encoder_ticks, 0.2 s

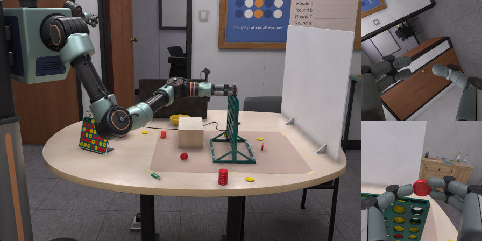R joints 3 28 105 -49 -58 148, 584 -536 289, 66 -75 -1, -73 -65 20, 23, tips 0 -21 130, 12 17 130, -12 20 131. L joints 40 33 118 1 -100 -1, 603 462 487, 76 50 -42, -57 19 -80, 32, tips 0 25 130, 12 -24 131, -12 -24 131. Torso joints 698. Base. Camera -554 -1341 570, 69 67 -28, 70 -72 0
2087,2365,3248,1494,1391,3727,23,0,-21,130,12,17,130,-12,20,131,2503,2420,3396,2055,908,2034,32,0,25,130,12,-24,131,-12,-24,131,698,0,0,2048

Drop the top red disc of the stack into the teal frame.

2086,2360,3233,1479,1408,3737,8,0,-16,127,12,15,129,-12,14,128,2502,2421,3397,2055,908,2035,32,0,26,129,12,-23,131,-12,-24,131,698,0,0,2048
